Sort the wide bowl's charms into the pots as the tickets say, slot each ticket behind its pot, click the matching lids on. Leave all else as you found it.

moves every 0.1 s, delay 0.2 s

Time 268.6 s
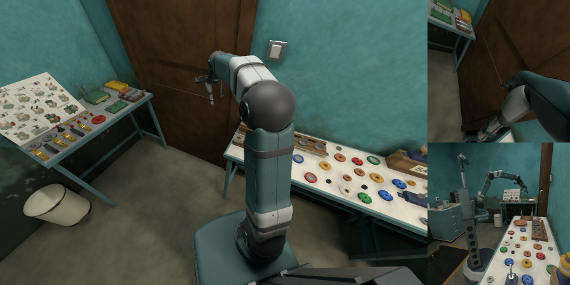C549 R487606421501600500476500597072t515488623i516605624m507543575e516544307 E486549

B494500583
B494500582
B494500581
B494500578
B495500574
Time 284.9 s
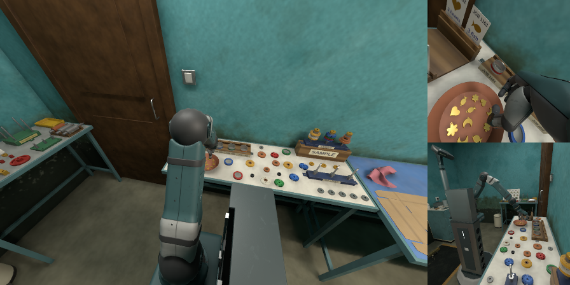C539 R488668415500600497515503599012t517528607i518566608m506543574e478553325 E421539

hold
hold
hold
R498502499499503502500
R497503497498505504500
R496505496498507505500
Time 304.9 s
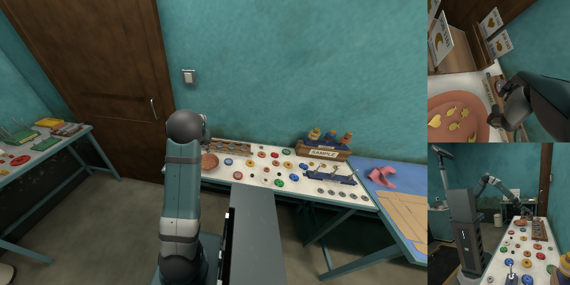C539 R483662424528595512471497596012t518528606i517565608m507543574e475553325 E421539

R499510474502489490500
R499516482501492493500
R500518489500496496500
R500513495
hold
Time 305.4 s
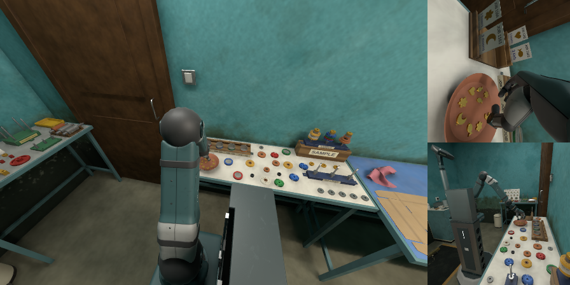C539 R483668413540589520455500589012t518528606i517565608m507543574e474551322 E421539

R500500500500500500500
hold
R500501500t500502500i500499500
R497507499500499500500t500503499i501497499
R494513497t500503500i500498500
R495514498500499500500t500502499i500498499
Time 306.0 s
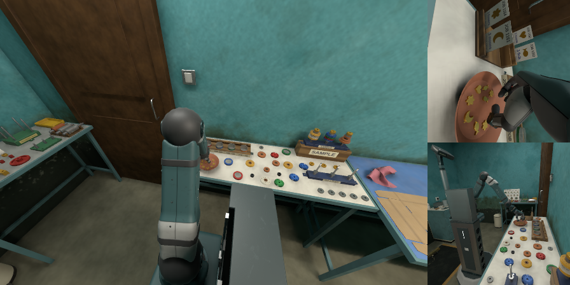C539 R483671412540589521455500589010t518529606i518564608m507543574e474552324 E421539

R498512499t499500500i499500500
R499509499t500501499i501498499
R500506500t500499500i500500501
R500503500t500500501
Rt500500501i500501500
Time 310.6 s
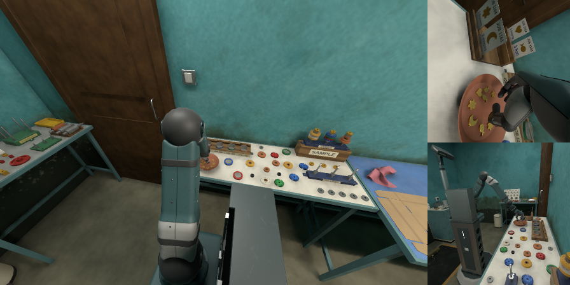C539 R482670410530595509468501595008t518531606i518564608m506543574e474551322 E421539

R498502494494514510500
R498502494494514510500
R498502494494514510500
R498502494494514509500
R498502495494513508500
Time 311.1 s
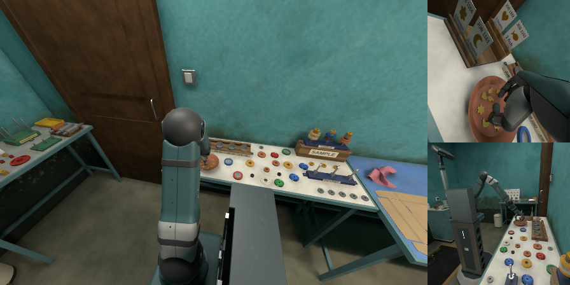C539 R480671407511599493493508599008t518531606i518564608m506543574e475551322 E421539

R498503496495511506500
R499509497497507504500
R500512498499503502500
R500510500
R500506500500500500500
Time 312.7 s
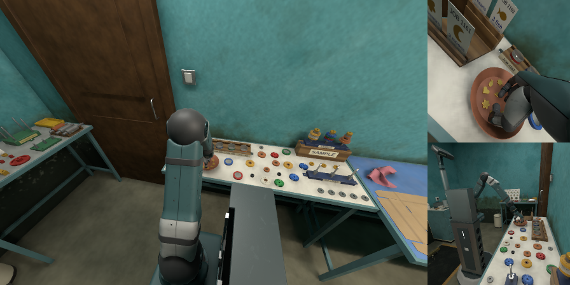C539 R483674404498599485512515598008t518531606i517564609m506543574e477552324 E421539

R506498508508501499500
R506499507508501499500
R504499505506501499500
R502499502
R501500500501500500500
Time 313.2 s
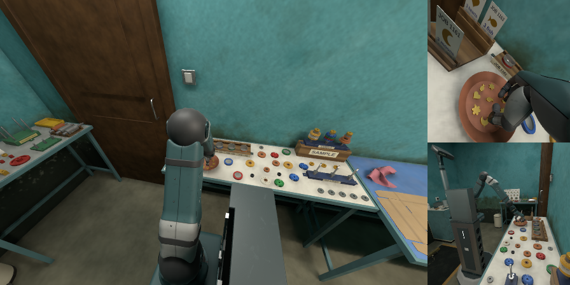C539 R486672408500600498514502599008t518530606i518564608m506543574e477552323 E421539

hold
hold
R493504501500499500500
R488508501500497500500
R490511501
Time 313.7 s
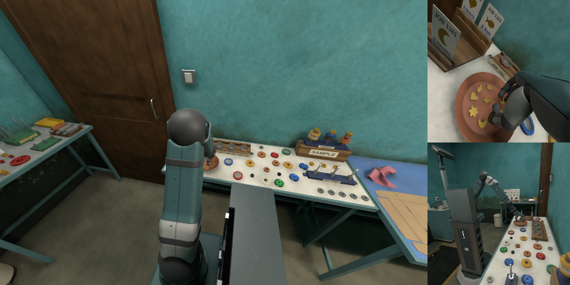C539 R486672409500600500514500599008t518530606i518564608m506543574e477552324 E421539

R495512500
R498509500
R499506500
R500505499
R500504500
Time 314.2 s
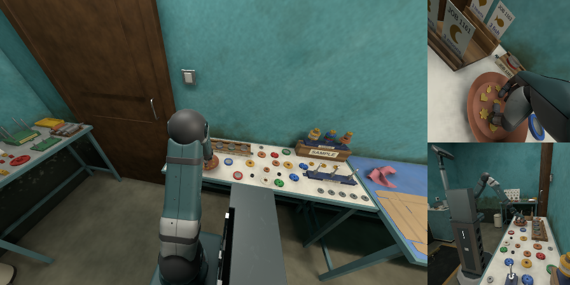C539 R482677409500600500511500599008t518530606i518564608m506543574e477555327 E421539

hold
hold
R500500499t500505500i501496501
R500499499
R500499500i501495500
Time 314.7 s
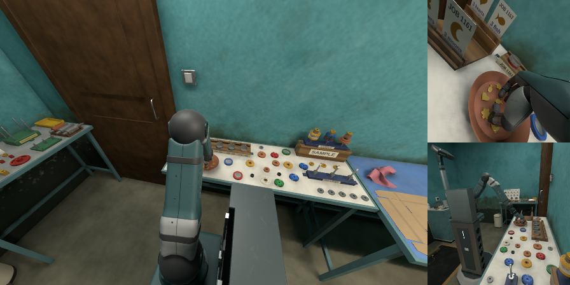C539 R482678409500600500512500599008t518530606i518563607m506543574e477555327 E421539

Ri500495500
R500499500i500495500
Ri500497500
R500499500t500499499i500499498m500500499
Rt500501498i500498497m500500497
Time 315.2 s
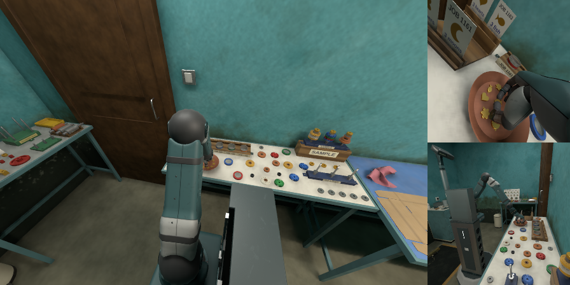C539 R482677409500600500511500599000t518535607i518557609m506543574e477554327 E421539

Rt501502498i501496498
Rt500503499m500500497
Rm500500497
Rt500502500i500498500m500500497
R500499500m500500497
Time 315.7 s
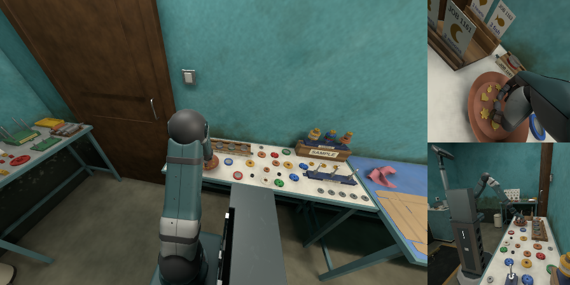C539 R482677409500600500511500599000t518535606i519555607m506543571e476554327 E421539

R500497500
R500493500t500503499i500498499
R500485499
R501476501
R510469507500502500500
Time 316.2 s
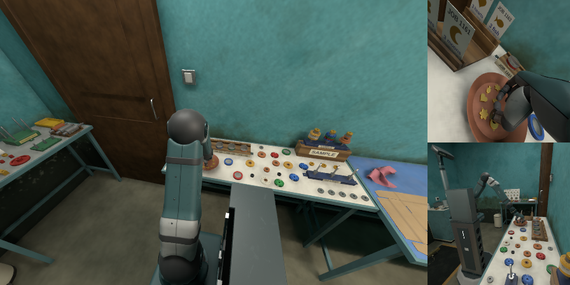C539 R482675409500600500511500599000t518535606i519555608m506543567e476553324 E421539

R521467515500504500500
R532478523500506500500
R540491529500507500500
R544498532500507500500
R545500532500507500500
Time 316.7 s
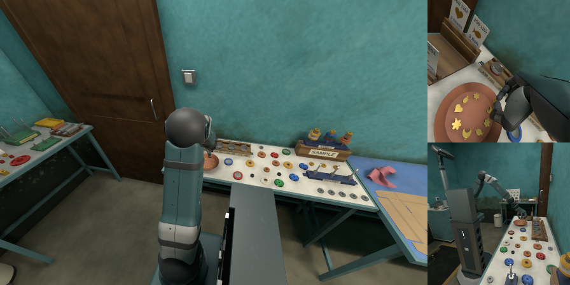C539 R493661417500600500518500598000t517535606i519555608m506543567e480552323 E421539

R546500531500506500500
R545500530500506499500i501497498
R540503526501505499500t501503499i501496498m500501500
R533506522501504500500t501504499m500501499
R523509515501503500500t501504498m500501498
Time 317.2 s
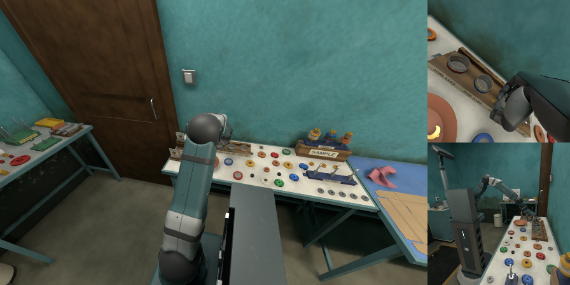C539 R516661434500600499530501595000t517535606i519555608m506543567e489563334 E421539

R513511508
R506508503t500503498i500497498
Rm500500501
Rt500503499
Rm500499502
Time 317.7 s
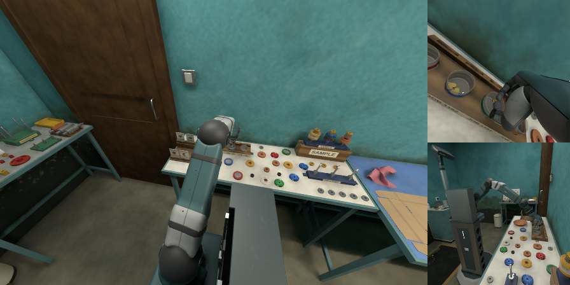C539 R525665439500600500534500594000t518535607i519555608m506545565e493569339 E421539

R500500500500500500500t500502499i500498499
Rt500501500i500499500m500500499
Rt500499500i500501500m500501499
Rt500496501i499503500
Rt500494501i499506500
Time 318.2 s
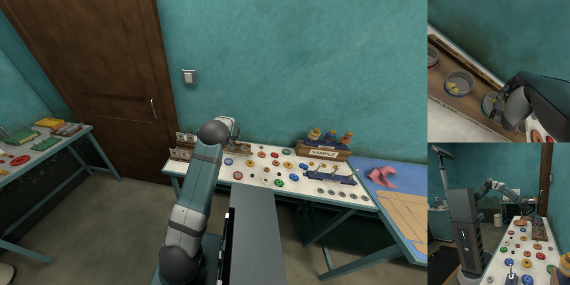C539 R525665439500600500534500594000t517535607i519555608m506544566e493569339 E421539

Rt500494500i499510500m500500502
Rt500497499
Rm500500506
hold
Rm500499505
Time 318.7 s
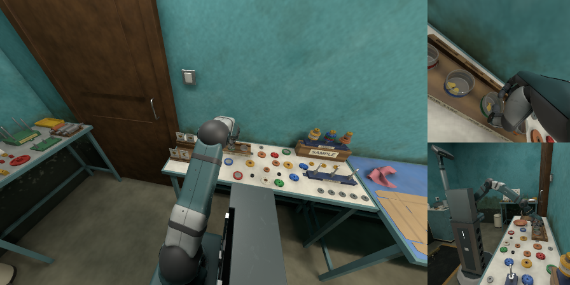C539 R525665439500600500534500594011t517529607i518565608m506544568e493569339 E421539

R499499499
R493494496500499500500
R485489491500498500500m500500501
R473491484499497500500
R462496479498495501500
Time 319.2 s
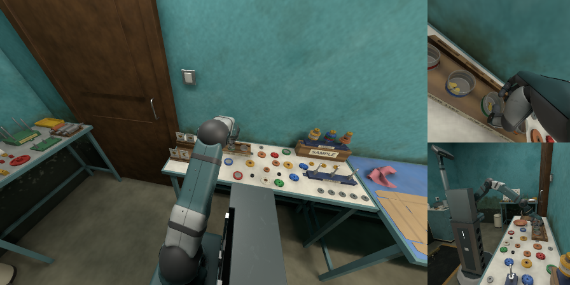C539 R523664438500600500533500595011t517529607i518566608m506543574e491566337 E421539

R456499476498494501500
R455500475498493501500
R454501475497493501500
R454502475497492501500
R457506477498492500500
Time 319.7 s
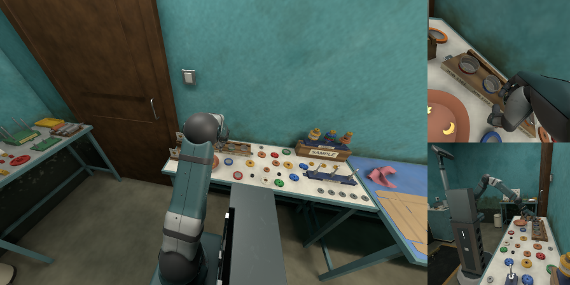C539 R502662426499600497523503597011t517529607i518566608m506543574e482556328 E421539

R462511480498493500500
R473516487498496501500
R484518493499498501500
R492512497
hold
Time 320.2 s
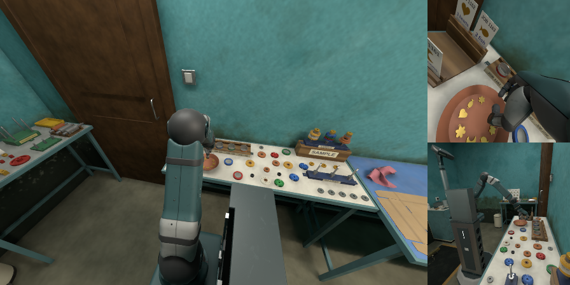C539 R483668416499600494511506599011t517529607i518566608m506543574e476554326 E421539

hold
hold
R496506496499499500500
R494511493498499500500
R495513494498499500500
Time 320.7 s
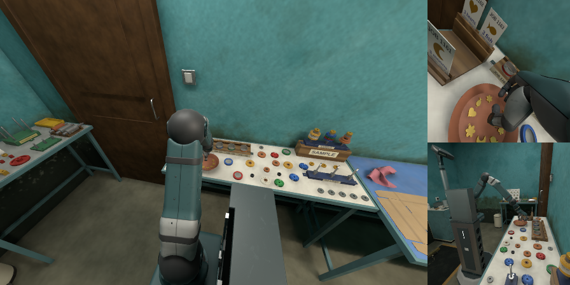C539 R482670415499600494511506599011t517529607i518566608m506543574e476554327 E421539

R498513497
R499510499
R500506500
hold
hold
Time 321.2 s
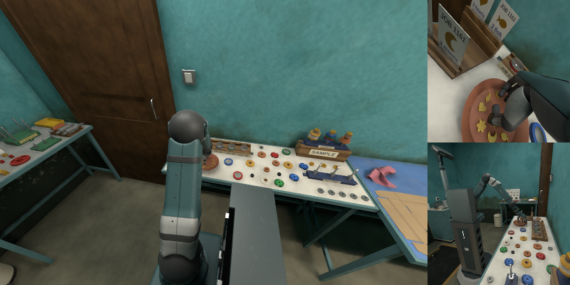C539 R480676413499600492509508599011t517529607i518565608m506543574e476556329 E421539

R500502498
R501502496
R503502493499501500500
R504502490
R504502489499501500500i499500501
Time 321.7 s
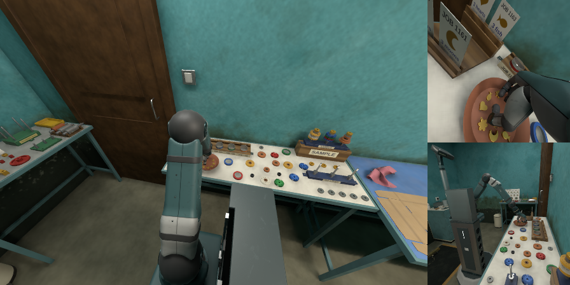C539 R480676413499600492510508599011t517529607i518565607m506543574e476556329 E421539

R504501489
R503498494
R502494499i499501501
R503490504502501500500
R505489508505501500500i500500499
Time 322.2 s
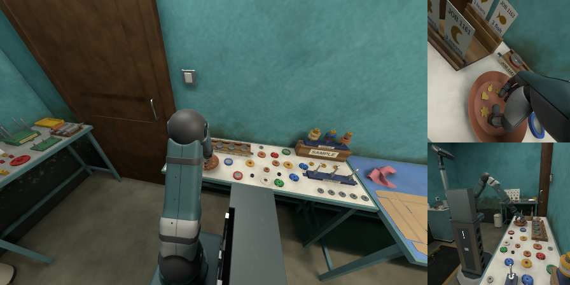C539 R482676408499600491511509599011t517529607i517565608m506543574e476554326 E421539

R507492510506501499500
R507496509505501499500
R505499506503501500500
hold
hold
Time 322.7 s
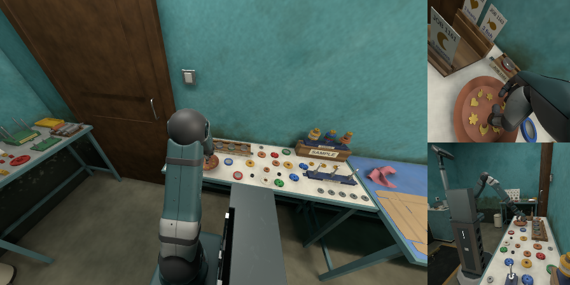C539 R485672412500600499513501599011t517529607i518565607m506543574e477553325 E421539

hold
R499501500501503502500
R498501501502506504500
R497502502502508506500
R496502502502510508500
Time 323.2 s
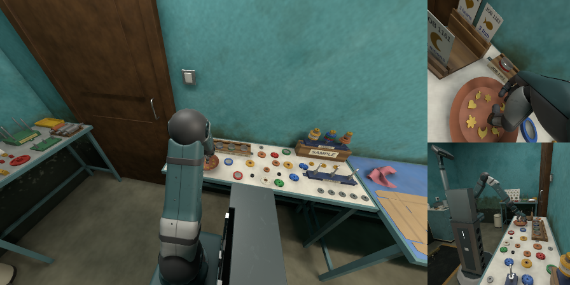C539 R484672413497600501518499598011t517529607i518565607m506543574e477554325 E421539

R496502502503512509500
R496502502503512509500
R496502502502510508500
R497503502502508507500
R498507501501506505500
